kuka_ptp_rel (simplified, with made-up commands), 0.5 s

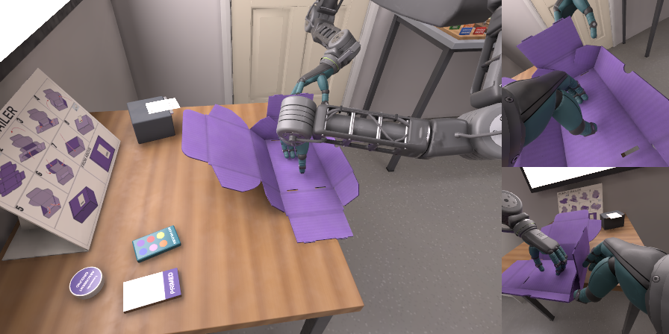R joints 0 31 -67 130 147 64 -69, 313 48 816, 24 65 -72, 95 -30 5, 52, tips 15 13 124, 21 80 125, 4 80 125, -12 81 122. L joints 24 37 -39 93 77 -90 -68, 411 183 752, -17 12 -98, 25 96 8, 52, tips 15 -13 124, 21 -80 126, 5 -80 125, -12 -81 122. Torso joints 326. Base. Camera 742 674 1275, -26 -67 -69, -94 34 2

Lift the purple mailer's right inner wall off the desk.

R: PTP_REL {A1 -4.43, A2 4.96, A3 -1.67, A4 7.42, A5 -4.01, A6 1.90, A7 0.58}
R: GRIP(52.6)
R: SET_index({index_x -0.6, index_y 1.3, index_z -0.1})
L: PTP_REL {A1 0.01, A2 0.09, A3 0.05, A4 -0.01, A5 0.04, A6 -0.05, A7 -0.06}
L: GRIP(54.0)
